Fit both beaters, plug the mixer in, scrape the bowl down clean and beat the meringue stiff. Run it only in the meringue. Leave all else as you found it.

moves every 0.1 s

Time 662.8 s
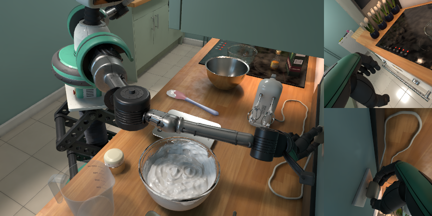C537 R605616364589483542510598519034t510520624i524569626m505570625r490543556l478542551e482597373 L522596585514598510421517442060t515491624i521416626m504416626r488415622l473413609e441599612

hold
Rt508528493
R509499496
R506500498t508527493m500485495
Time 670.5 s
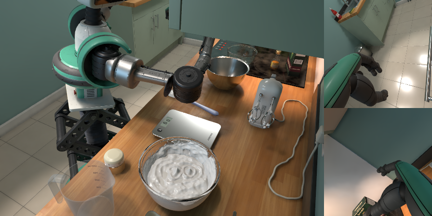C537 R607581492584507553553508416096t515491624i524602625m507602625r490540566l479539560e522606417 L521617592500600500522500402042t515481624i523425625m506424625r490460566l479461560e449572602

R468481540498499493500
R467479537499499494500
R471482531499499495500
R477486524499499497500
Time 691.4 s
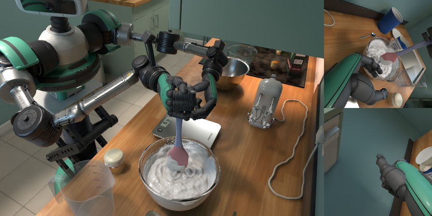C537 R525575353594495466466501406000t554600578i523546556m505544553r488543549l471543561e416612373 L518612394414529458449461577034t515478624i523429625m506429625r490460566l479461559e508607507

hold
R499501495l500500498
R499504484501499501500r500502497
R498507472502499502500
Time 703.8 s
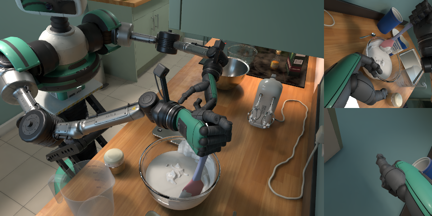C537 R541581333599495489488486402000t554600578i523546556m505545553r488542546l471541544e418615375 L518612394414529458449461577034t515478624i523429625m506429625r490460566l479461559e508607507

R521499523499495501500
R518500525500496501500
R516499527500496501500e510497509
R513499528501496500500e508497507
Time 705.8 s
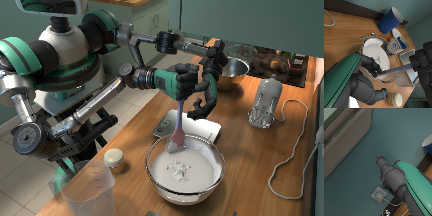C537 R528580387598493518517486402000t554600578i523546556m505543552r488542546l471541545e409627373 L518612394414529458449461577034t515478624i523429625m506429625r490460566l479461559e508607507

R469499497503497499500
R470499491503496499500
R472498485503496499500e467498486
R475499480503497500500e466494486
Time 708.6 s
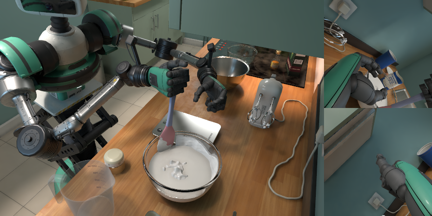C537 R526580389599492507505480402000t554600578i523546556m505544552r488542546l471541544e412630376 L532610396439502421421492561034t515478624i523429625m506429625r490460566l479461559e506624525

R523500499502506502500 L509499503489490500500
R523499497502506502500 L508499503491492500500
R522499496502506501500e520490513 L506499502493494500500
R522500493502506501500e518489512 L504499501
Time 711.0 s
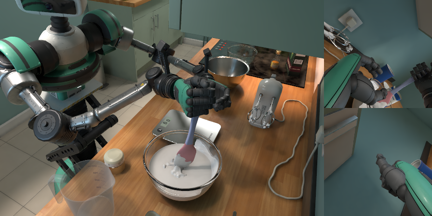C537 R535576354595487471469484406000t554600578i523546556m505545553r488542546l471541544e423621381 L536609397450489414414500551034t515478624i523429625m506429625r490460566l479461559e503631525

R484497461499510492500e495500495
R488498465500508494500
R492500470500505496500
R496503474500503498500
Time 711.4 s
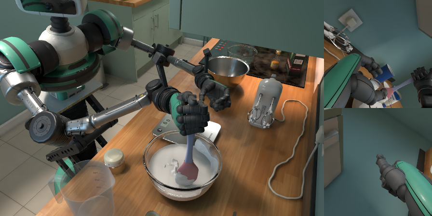C537 R530575338589478460457487411000t554600578i523546556m505545553r488542546l471541544e421620379 L536609397450489414414500551034t515478624i523429625m506429625r490460566l479461559e503631525

R499504478
R503504482e502502504
R506504485500499501500e505501505
R513503496
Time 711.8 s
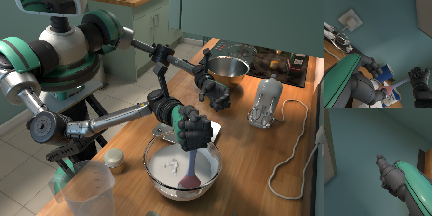C537 R531578330589478460456487411000t554600578i523546556m505545553r488542546l471541544e422620380 L536609397450489414414500551034t515478624i523429625m506429625r490460566l479461559e503631525

R519500506500498501500
R521500511500497501500
R520499513500497501500
R519500514500498501500
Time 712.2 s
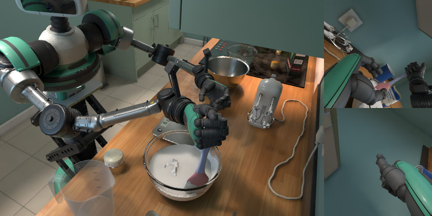C537 R539578333591480463460486409000t554600578i523546556m505545553r488542547l471541544e428617385 L536609397450489414414500551034t515478624i523429625m506429625r490460566l479461559e503631525

R518500516500498501500
R517500517500497501500
R515499518500497501500
R514499519500498501500
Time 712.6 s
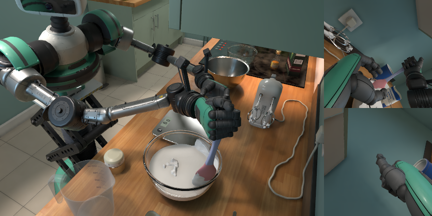C537 R547578340593482467464486408000t554600578i523546556m505545553r488542547l471541544e433614390 L536609397450489414414500551034t515478624i523429625m506429625r490460566l479461559e503631525

R513500520500498501500
R511500522500498501500
R509500522501498501500
R508500523501498501500e503498506
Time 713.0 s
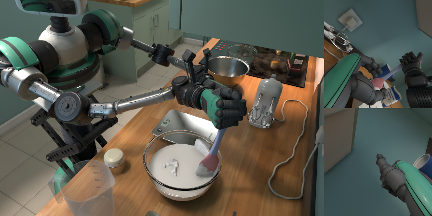C537 R552579350594485469467485407000t554600578i523546556m505545553r488542547l471541544e436613395 L536609397450489414414500551034t515478624i523429625m506429625r490460566l479461559e503631525

R506501523500498501500
R503501524500497501500
R501501525501497501500
R499501525501498501500
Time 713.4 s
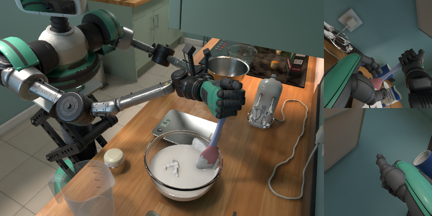C537 R554580360596488473472483406000t554600578i523546556m505544553r488542546l471541544e436615395 L536609397450489414414500551034t515478624i523429625m506429625r490460566l479461559e503631525

R496501525501499501500
R493500523501498501500
R491501522501498501500e494507494
R488501521501498501500e493507492
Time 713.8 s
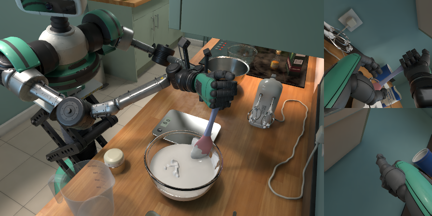C537 R551580370597490476475483405000t554600578i523546556m505544553r488542546l471541544e434619395 L536609397450489414414500551034t515478624i523429625m506429625r490460566l479461559e503631525

R486500519501498501500e492510493
R484500518501498500500e492511494
R482500516500498500500
R481500515500497500500
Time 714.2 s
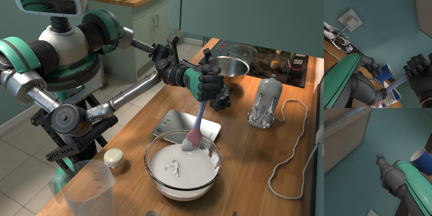C537 R545580378597491479478483404000t554600578i523546556m505544553r488542546l471541544e430623391 L536609397450489414414500551034t515478624i523429625m506429625r490460566l479461559e503631525

R479500512501497500500
R478500510501498500500
R477500508501498500500
R477499506501497500500
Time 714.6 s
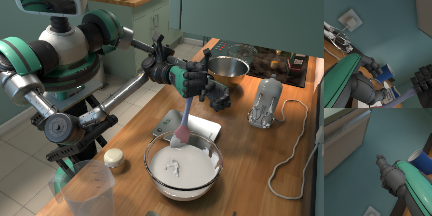C537 R535580383598491483482483403000t554600578i523546556m505544552r488542546l471541544e425629388 L536609397450489414414500551034t515478624i523429625m506429625r490460566l479461559e503631525

R477499503501497499500
R482498496
R488498488501499500500 L499499501501501500500
R495496481502501501500 L495499501504504500500
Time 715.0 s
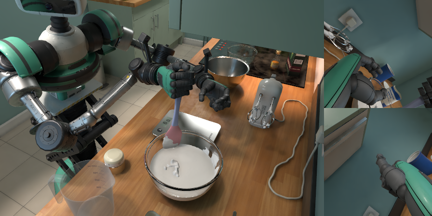C537 R528579382599490486485483403000t554600578i523546556m505544552r488542546l471541544e419632384 L536609397449490414414499551034t515478624i523429625m506429625r490460566l479461559e503631526

R500495478501505501500 L491500502509508500500
R502494476500510501500 L487501503514513500500e510473504
R502492475500513500500 L485501504517516500500
R502491475500515500500e513485503 L483500504518517500500
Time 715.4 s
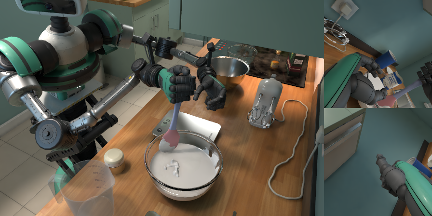C537 R528577371596490474473484405000t554600578i523546556m505545553r488542546l471541544e421630384 L530610399435505424424489564034t515478624i523429625m506429625r490460566l479461559e507621526

R502492475500516500500e513482503 L482502503519517499500
R501491475500516500500e514482505 L482501503519517499500
R501491476500515500500 L482500503518516500500
R501494479500513500500 L484501502515514500500
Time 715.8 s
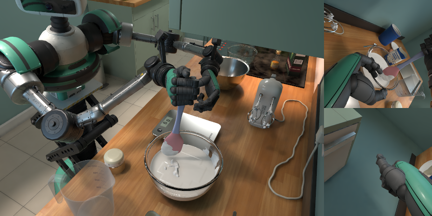C537 R528574359588490453452484414000t554600578i523546556m505545553r488542546l471541544e427622386 L522611401419523447442470575034t515478624i523429625m506429625r490460566l479461559e509612520

R501494484500510500500 L488501501512511500500
R500496492500506500500 L494501501507506499500
hold
L499499501
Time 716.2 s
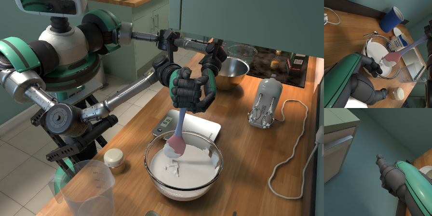C537 R528573354582490444443484419000t554600578i523546556m505545553r488542546l471541544e430619388 L519612402414529458449461577034t515478624i523429625m506429625r490460566l479461559e509608516

R500499501
R501500499500499500500 L500499500
R507502496500495499500 L504498499497498501500
R513504491500490497500 L508497497493496501500
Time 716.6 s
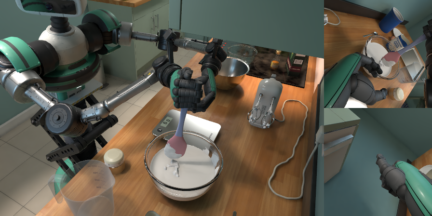C537 R530573354584490447446484417000t554600578i523546556m505545553r488542546l471541544e429619388 L519612402415528457448462577034t515478624i523429625m506429625r490460566l479461559e509608516

R519506487501485496500 L512496497490494501500
R523507485501483496500 L514496497489493501500
R524507484500484496500 L515495497488492501500
R523507483500487497500e499493496 L515494496487491501500
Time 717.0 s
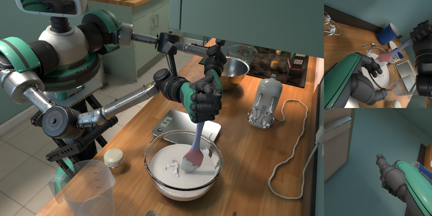C537 R539576348593484467465488407000t554600578i523546556m505545553r488542546l471541544e427620386 L525609400419519444441474577034t515478624i523429625m506429625r490460566l479461559e509613518

R519506483500492498500e503489499 L515494496487491502500
R516505485 L515495496487492502500
R515504490 L515495496487492501500
R515502497500499501500 L515495496487492501500
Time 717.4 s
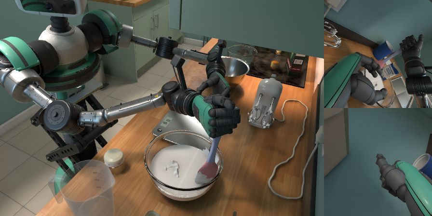C537 R547578342595482473471488405000t554600578i523546556m505545553r488542546l471541544e430615387 L532607397427505432432487572034t515478624i523429625m506429625r490460566l479461559e507620518

R513501505499499501500 L515495496487492501500
R511500512499499501500 L514496495488492502500
R510500516499499501500 L512496496490493502500
R509499517499499500500 L509497497492495501500
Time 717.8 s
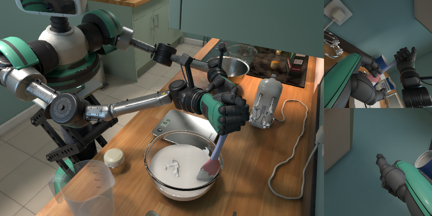C537 R552579346596485475473486405000t554600578i523546556m505545553r488542546l471541544e434612391 L539604395435491425425498566034t515478624i523429625m506429625r490460566l479461559e504627515

R507500518498499499500 L505498499495497500500
R506500518498499499500
R505500519499499499500 L500499500
R503499520499499499500
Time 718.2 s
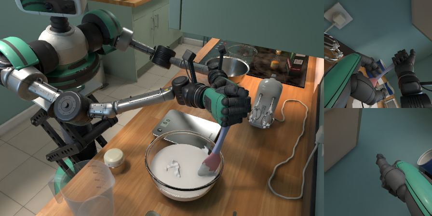C537 R555579353596485478475483405000t554600578i523546556m505545553r488542546l471541544e435613394 L540604394437488424423500564034t515478624i523429625m506429625r490460566l479461559e503628514

R502499520
R501500519499499498500
R499500519
R498500520499499499500e498505499
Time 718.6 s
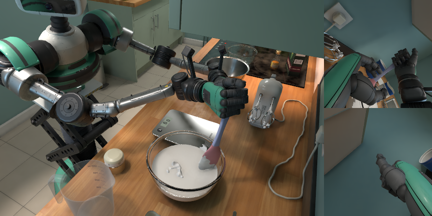C537 R555579361597484479476481405000t554600578i523546556m505545553r488542546l471541544e436615395 L540604394437488424423500564034t515478624i523429625m506429625r490460566l479461559e503628514

R497500520499499499500
R495500518499499498500
R493499518
R491499518500499498500
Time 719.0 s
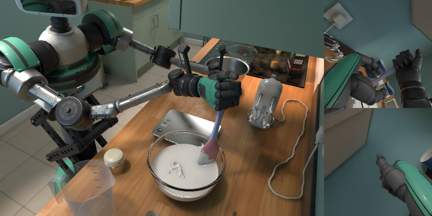C537 R554579369597483481478478405000t554600578i523546556m505544553r488542546l471541544e434618394 L540604394437488424423500564034t515478624i523429625m506429625r490460566l479461559e503629514

R490499518500498498500
R490500517500498498500
R489499515500499498500
R488500514499499498500
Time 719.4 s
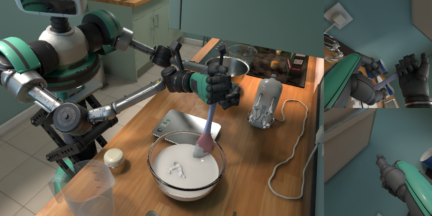C537 R549579377597481484480477405000t554600578i523546556m505544553r488542546l471541544e432623393 L540604394437488424423500564034t515478624i523429625m506429625r490460566l479461559e504629514

R487499514e493507495
R486499513500499498500e493506494
R485499512500499498500
R485500511500499498500
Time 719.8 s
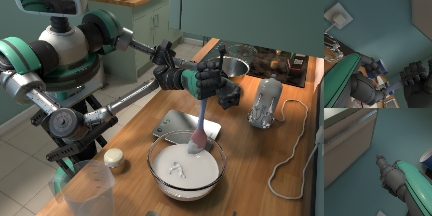C537 R543578382597479486481476405000t554600578i523546556m505544553r488542546l471541544e428626390 L540604394437488424423500564034t515478624i523429625m506429625r490460566l479461559e503629514

R484499510500499498500
R483498509500499498500
R483499506500499498500
R483498503
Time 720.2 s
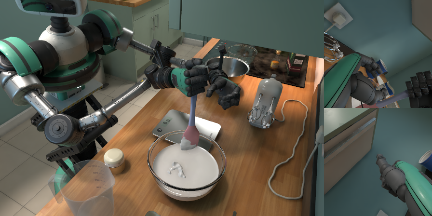C537 R536578386596476488482475405000t554600578i523546556m505544553r488542546l471541544e424630388 L540604394437488424423500564034t515478624i523429625m506429625r490460566l479461559e503628514

R487498492501499499500e490501490
R493496482501500499500
R496495476501504500500
R497495475501508500500 L499500499
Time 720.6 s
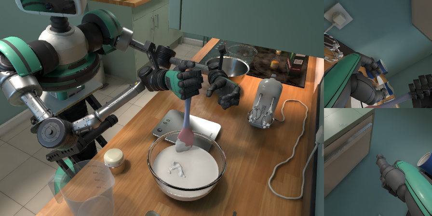C537 R532577380596475486480477405000t554600578i523546556m505545553r488542546l471541544e421630385 L540603394437488424423500564034t515478624i523429625m506429625r490460566l479461559e503628514

R497493475502511500500 L495499495
R496492476502513500500 L491499489e501497497
R496492475502515500500 L486498483
R497493474502515500500e511487504 L483498479
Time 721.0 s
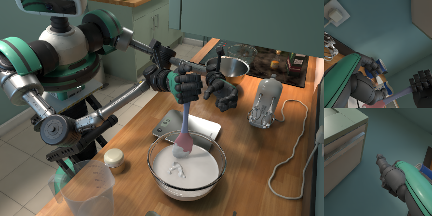C537 R530574368591476468462479410000t554600578i523546556m505545553r488542546l471541544e424628386 L537603390437488424423500564034t515478624i523429625m506429625r490460566l479461559e504628512

R497492474503515500500 L482499478
R496492475503514500500 L482498479
R497493479502512500500 L485498482
R498495485501509500500 L488498486
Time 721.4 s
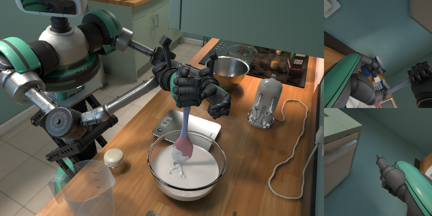C537 R529571357583477449445482418000t554600578i523546556m505545553r488542546l471541544e429622388 L529603381437488424423501564034t515478624i523429625m506429625r490460566l479461559e503627507

R499497492501505500500 L493500492
hold
hold
R499500500
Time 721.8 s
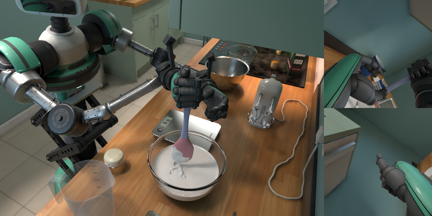C537 R529571354581478445441483421000t554600578i523546556m505545553r488542546l471541544e430621389 L528603379437488424423500564034t515478624i523429625m506429625r490460566l479461559e502627506

L499499500
L495501495501499501500
L490503489502498501500
L485504484502498501500
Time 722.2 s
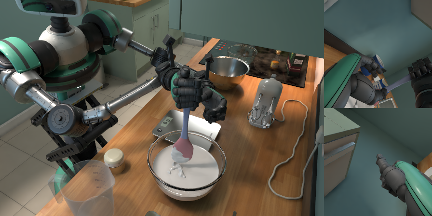C537 R528571354581478445441483421000t554600578i523546556m505545553r488542546l471541544e430621389 L526604377438488423422499563034t515478624i523429625m506429625r490460566l479461559e503627505

L482504480502498502500
L483503480
L485501482501499501500
L487499485
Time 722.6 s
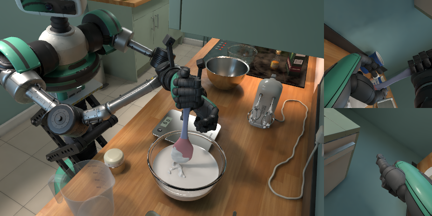C537 R528571354581478445441483421000t554600578i523546556m505545553r488542546l471541544e430621389 L519605368440489421421496561034t515478624i523429625m506429625r490460566l479461559e502624501

L489499486
L491498488
L494498491
L496499496
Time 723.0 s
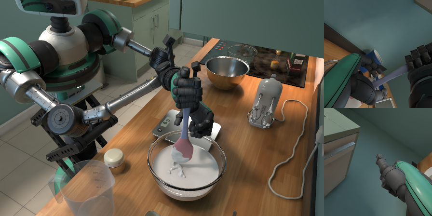C537 R528571354581478445441483421000t554600578i523546556m505545553r488542546l471541544e430621389 L515604363440489421421495561034t515478624i523429625m506429625r490460566l479461559e501623496

hold
hold
Lt500497500i500502500m500502500
Lt500495500i500504500m500505500
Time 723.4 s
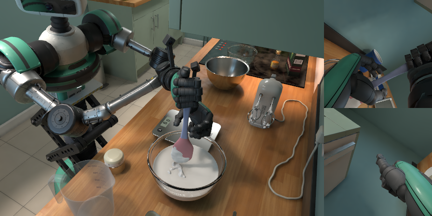C537 R528571354581478445442483421000t554600578i523546556m505545553r488542546l471541544e430621389 L514604363440489421421495561033t515477624i523429625m506429625r490460566l479461559e501623496

Li500504500
Lt500496500i500505500m500505500
Lt500496500i500505500m500505500
Lt500496500i500505500m500505500
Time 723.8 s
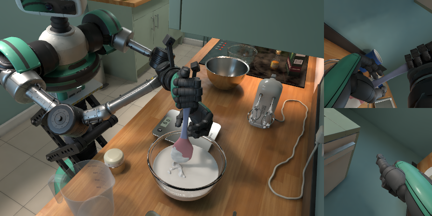C537 R528571354581478445442483421000t554600578i523546556m505545553r488542546l471541544e430621389 L514604363440489421421495561022t515472624i523435625m506435625r490460566l479461559e501623496

Lt500496500i500505500m500505500
Lt500496500i500505500m500499500
Lt500498500i500505500
Lt500492498i500504499m500505498r500499499l500500499
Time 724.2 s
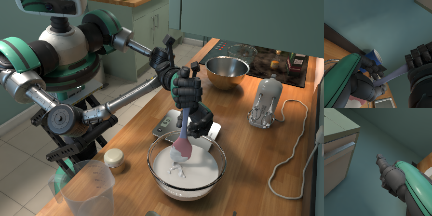C537 R528571354581478445442483421000t554600578i523546556m505545553r488542546l471541544e430621389 L514604363440489421421495561017t515469625i524439626m506436626r490460566l479461559e501623496

Lt501483494i499508496m500511496r500500497l501499498
Lt502475490i498512495m500514495l501499497
Li498512495m499511495r500500497
Li498512496m499512495r500500497l500500498
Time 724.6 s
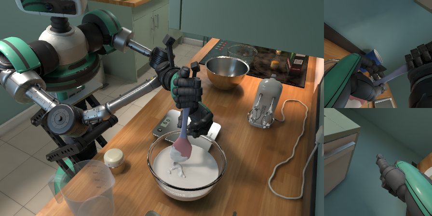C537 R528571354581478445442482421000t554600578i523546556m505545553r488542546l471541544e430621389 L514604363440489421421495561011t516466624i524440625m507439625r490460563l479460557e501623496

Lr500500497l500500498
Lr500500497l500500498
Lr500500497l501499498
Ri500501497m500501496r500502498
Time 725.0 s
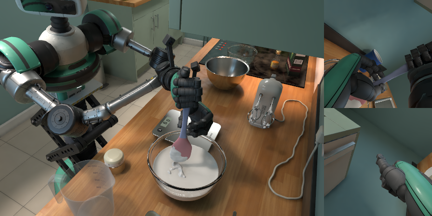C537 R528571354581478445442482421000t554600578i523546556m505545553r488542546l471541544e430621389 L514604363440489421421495561011t515466624i524440625m506439625r491460560l479460554e501623496

Rt502499500i500498508m500497509r500497510l501498509 Li498512495r500499497l500499498
Rt507497501i499506531m500504534r501501534l501501528
Rt508497501i500527547m500530555r500524554l498520543
Rt507497501i501535540m500542548r499536548l496530538 Lt502478491r499499499l500499498
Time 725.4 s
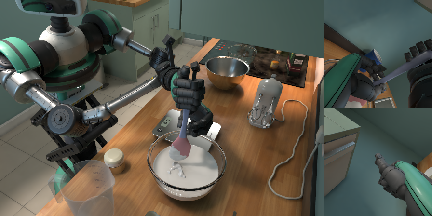C537 R528571354581478445442483421000t560598579i522549585m505546585r489541578l472540570e430621389 L514604363440489421421495561011t516466624i524441625m506440625r491459557l479459552e501623496

Rt505498501 L500499500
Ri500514505m500518507r499520508l498515506
Ri500505501m500506501r499509502 Lt502477491r500498499
hold
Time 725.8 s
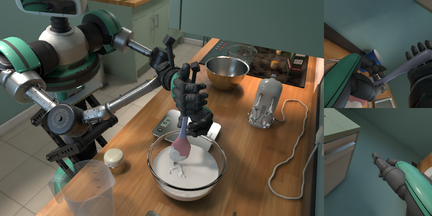C537 R528571354581478445442483421000t565596580i523579605m505583611r487576605l468568591e430621389 L514604363440489421421495561011t516466624i524441625m506440625r490458556l478458551e501623496

hold
R496500501
R490501502
R484502504
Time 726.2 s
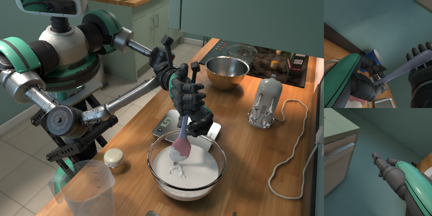C537 R527571355581478445442482421000t565596580i523580605m505584611r487578606l468568591e429622388 L514604363440489421421495561011t516467624i524441625m506440625r490457556l478458551e501623496

R479504507 L499498500
R472507513500500502500e482515488 L500489500
R469509516500499505500e478515486 L500477501
R479510510501497514500 L501465502501499500500e511462505
